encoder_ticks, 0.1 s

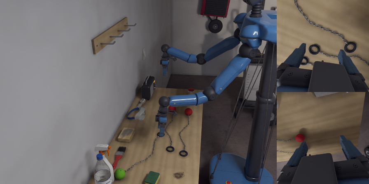R joints 0 48 64 0 -113 0, 683 -215 294, 0 0 -100, 0 -100 0, 94. L joints 24 35 60 -2 -87 -9, 614 467 139, 11 9 -99, 26 -96 -5, 94. Torso joints 830. Camera 344 1923 1180, 24 -86 -44, -97 -24 -6
2048,2596,2781,2048,766,2048,94,2327,2450,2727,2027,1057,1940,94,830

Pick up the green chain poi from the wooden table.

2048,2596,2782,2048,766,2048,94,2274,2418,2735,2026,1099,2018,94,830
